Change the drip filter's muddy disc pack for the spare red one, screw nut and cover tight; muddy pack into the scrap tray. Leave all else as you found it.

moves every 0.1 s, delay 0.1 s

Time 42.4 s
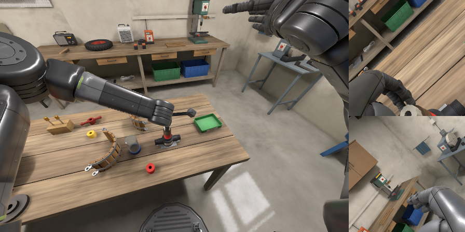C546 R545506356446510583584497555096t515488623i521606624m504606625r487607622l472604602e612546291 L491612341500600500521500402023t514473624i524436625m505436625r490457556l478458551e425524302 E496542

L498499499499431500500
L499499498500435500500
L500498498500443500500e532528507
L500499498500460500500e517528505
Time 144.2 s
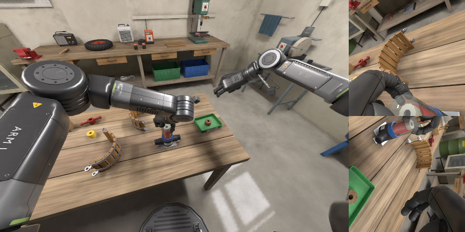C546 R565587377504584555402515484050t515514624i524579625m506579625r490540566l478539560e616546288 L490613341500600500556500417047t515484624i524422625m506422625r491460562l479461556e432536307 E496542

L499499499500563499500r500500497l500500498e449491486
L499499499500563500500i498515498l500500498
L500499499500562500500r500500497l500500498e455497483
L499499498500560500500
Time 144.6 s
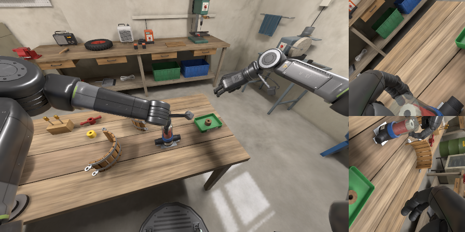C546 R565587377504584555402515484050t515514624i524579625m506579625r490540566l478539560e616546287 L491612341500600500488500401047t515485624i524422625m506423625r491460559l479460553e417534303 E496542

L499499498500553499500e477489486
L499499498500543499500i498516497r499499499l500499499
L500499499500535499500
L500499499500531500500
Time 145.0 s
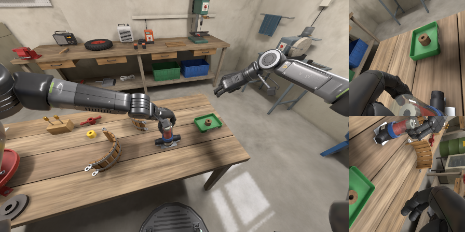C546 R565587377504584555402515485050t515514624i524579625m506579625r490540566l478539560e616546287 L491612340500600500427499432047t515484624i524422625m506422625r490460557l479459552e406530297 E496542

L500499499500531500500t503471493r500499499l500499499e491519501
L499499499501533500500
L499499499500535499500
L499499499500536500500r500498499
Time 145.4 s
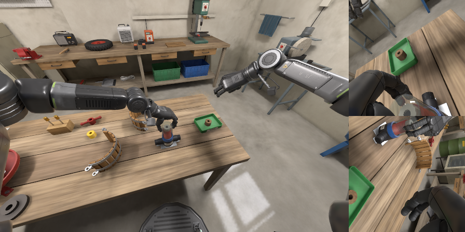C546 R565588377504584555402515485050t515514624i524579625m506579625r490540566l478539560e616546287 L491613341500600500408500462047t516484624i524422625m506423625r490459556l478459551e404537298 E496542

L499499499500541500500
L500499498501548500500
L499499498500555499500e531528516
L499499499500560500500
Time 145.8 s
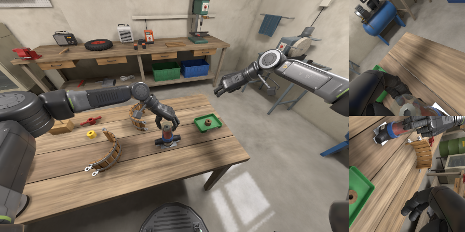C546 R565588377504584555402515485050t515514624i524579625m506579625r490540566l478539560e616546287 L491613341500600500403500525047t516484624i524422625m506423625r490457556l478458551e408554302 E496542

L499499499500561500500
L499498498501559500500t501471493e558505517
L499499498500554500500
L499498498500547500500
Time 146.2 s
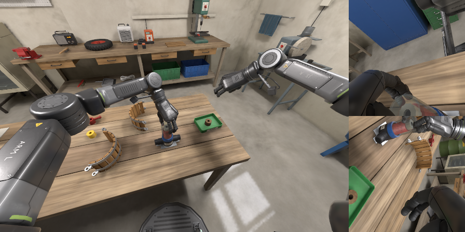C546 R565587377504584555402515485050t515514624i524579625m506579625r490540566l478539560e616546287 L491613340501600500440500580047t517485624i524422625m506423625r490457556l478458551e423557307 E496542

L498498498500541501500t498470492
L498498498501537500500t495470492m501512496e537495503
L498498499501530501500
L497498499500518501500t491471493m501512497
